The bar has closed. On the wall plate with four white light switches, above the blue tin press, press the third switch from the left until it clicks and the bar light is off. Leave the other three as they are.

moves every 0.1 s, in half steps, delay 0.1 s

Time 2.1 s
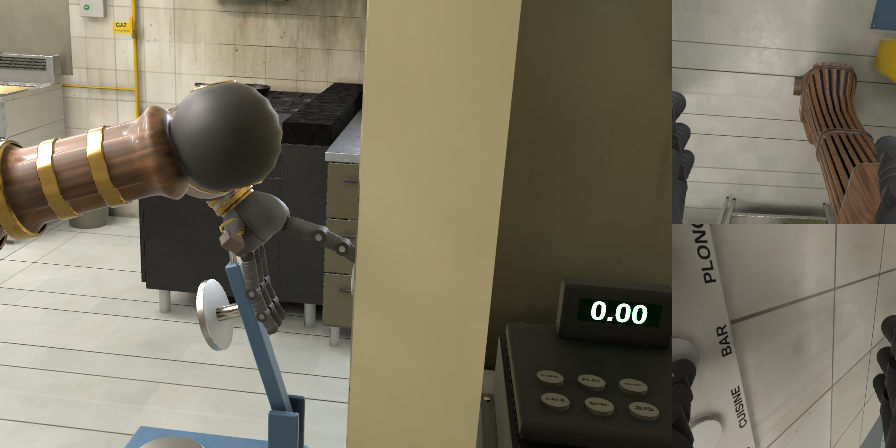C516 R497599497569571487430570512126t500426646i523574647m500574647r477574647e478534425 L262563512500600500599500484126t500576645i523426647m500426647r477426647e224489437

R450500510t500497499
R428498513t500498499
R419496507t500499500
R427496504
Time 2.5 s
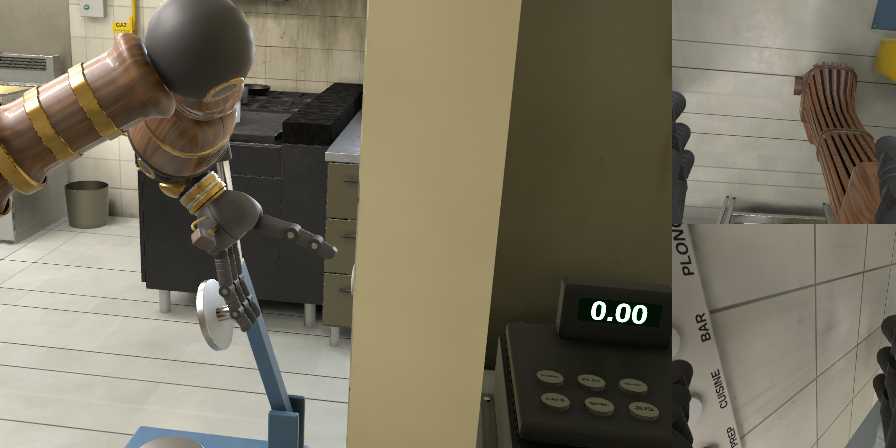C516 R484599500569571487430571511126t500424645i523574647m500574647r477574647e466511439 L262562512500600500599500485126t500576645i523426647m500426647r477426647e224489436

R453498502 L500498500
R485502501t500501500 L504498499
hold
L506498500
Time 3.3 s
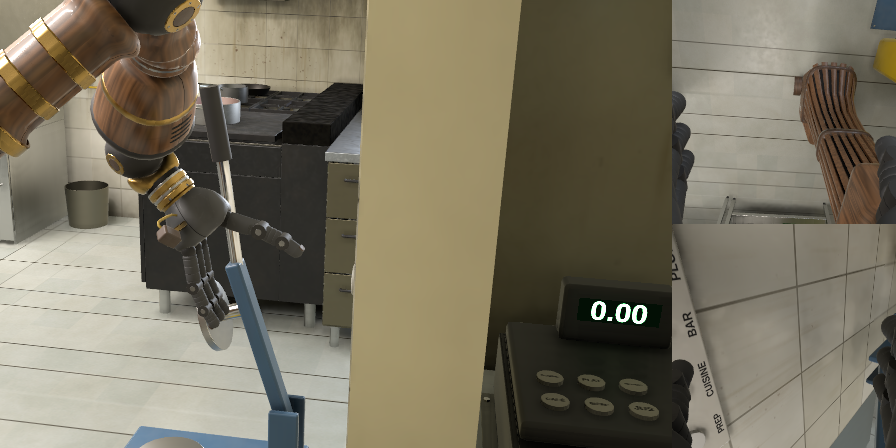C516 R477599500569571487430570511126t500425645i523574647m500574647r477574647e459503444 L262562512500600500599500484126t500576645i523426647m500426647r477426647e225488437

hold
R501500498 L501498496
hold
hold
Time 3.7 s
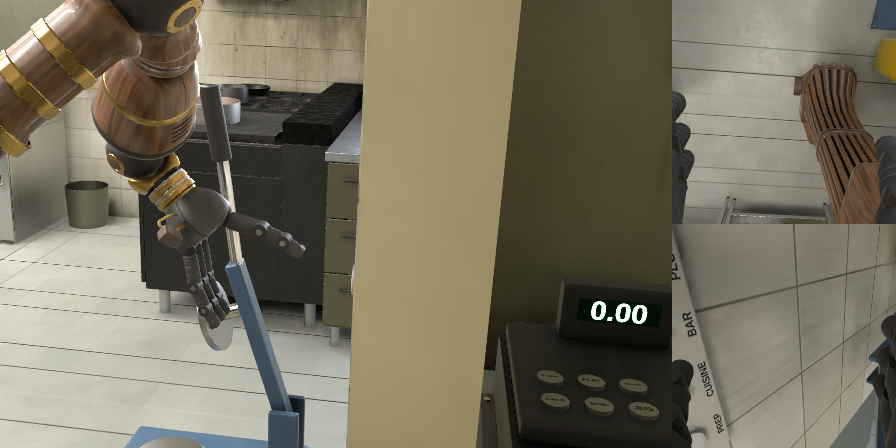C516 R478599500569571487429570512126t500425645i523574647m500574647r477574647e458503445 L263562512500600500599500484126t500576645i523426647m500426647r477426647e224489437

hold
hold
hold
hold
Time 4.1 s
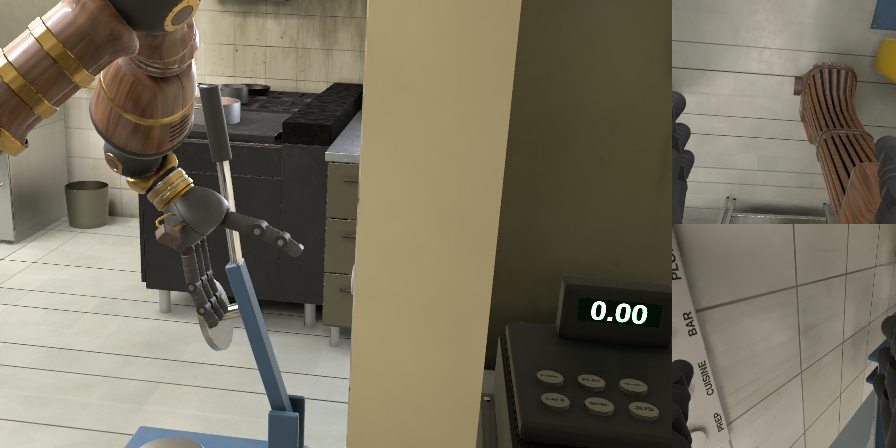C516 R477599500569571487430570512126t500425645i523574647m500574647r477574647e459503444 L262562513500600500599500484126t500576645i523426647m500426647r477426647e224489437

hold
R499498497 L499500497
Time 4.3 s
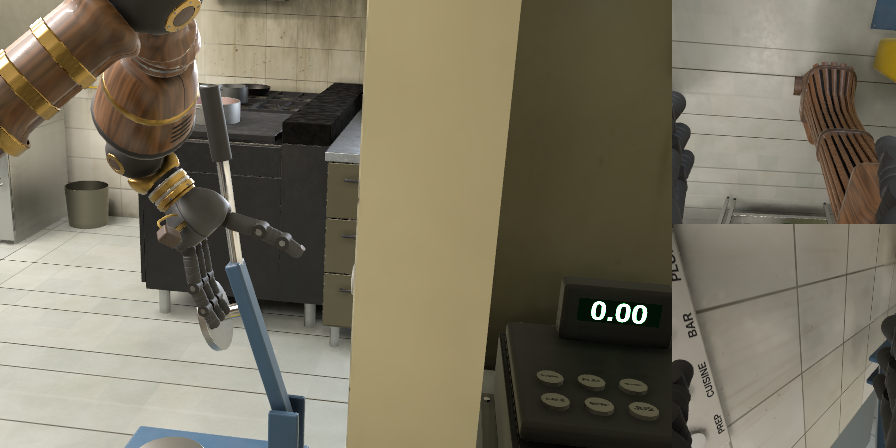C516 R478599500569571487430570512126t500425645i523574647m500574647r477574647e459503444 L263562512500600500599500484126t500576645i523426647m500426647r477426647e224489437

R497498501
L498500499
hold
hold
hold
hold
hold
hold
hold
hold
hold
hold
R500498494 L499498496
hold
R502500501 L502500505
hold
hold
hold
hold
hold
hold
hold
hold
R500500500
hold
R499498497
L499498497
hold
R499500502
hold
hold
hold
hold
R501500498
hold
hold
hold
hold
hold
hold
hold
L503500503
hold
hold
hold
hold
hold
hold
L498500499
hold
R498498499
L499498496
R499498497
R500500500
hold
L500500500
R500500500
hold
hold
hold
hold
hold
hold
hold
hold
L499498496
L501498498
hold
hold
hold
hold
hold
hold
hold
hold
L500500500
hold
hold
R499498497
hold
hold
R499500504
hold
hold
hold
hold
hold
hold
L502500501
hold
R499498496 L499498496
R501498496 L501498498
L501500503
hold
hold
R500500500
hold
hold
hold
hold
hold
hold
hold
hold
hold
L499498496
hold
L497500501
hold
hold
hold
hold
hold
L502500501
hold
hold
L499498497
hold
L500500500
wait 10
L498498495
hold
L497500501
done
